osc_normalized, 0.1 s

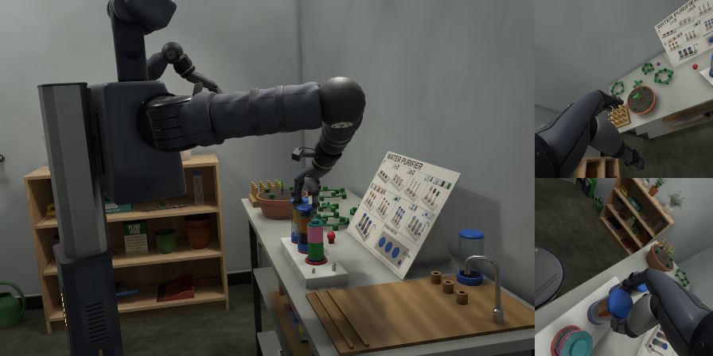R 467 -110 159, 0 0 -100, -1 100 0, 49, tips 14 14 124, 24 79 125, 7 78 125, -10 42 56, -22 42 51. L 403 378 426, 0 0 -100, -98 18 0, 96, tips 15 12 123, 21 -106 124, 4 -106 125, -13 -107 122, -28 -104 102. Base. Camera -261 -1140 502, 50 85 -20, 86 -51 -5

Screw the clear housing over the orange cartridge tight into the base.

[0.000, 0.000, 0.000, 0.006, -0.002, -0.178, 0.29, 0.000, 0.000, 0.000, 0.000, 0.000, 0.000, 0.000, 0.000, 0.000, 0.000, 0.000, 0.000, 0.000, 0.000, 0.000, 0.000, 0.000, 0.000, 0.000, 0.000, 0.000, -1.00, 0.000, 0.000, 0.000, 0.000, 0.000, 0.000, 0.000, 0.000, 0.000, 0.000, 0.000, 0.000, 0.000, 0.000, 0.000, 0.000, 0.000, 0.000]
